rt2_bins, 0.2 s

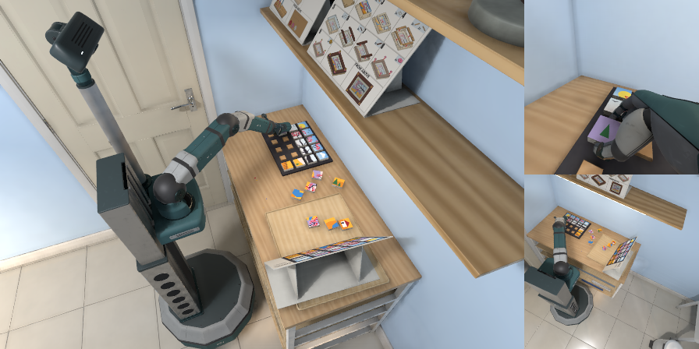R 692 467 28, 2 55 -83, 100 -4 0, 31, tips 16 15 124, 16 78 126, 6 44 66. Base. Camera 178 -784 1227, 19 62 -76, 93 -35 -6

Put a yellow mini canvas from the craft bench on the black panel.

0 128 127 128 128 128 128 163 128 127 128 128 129 128 128 128 128 128 128 128
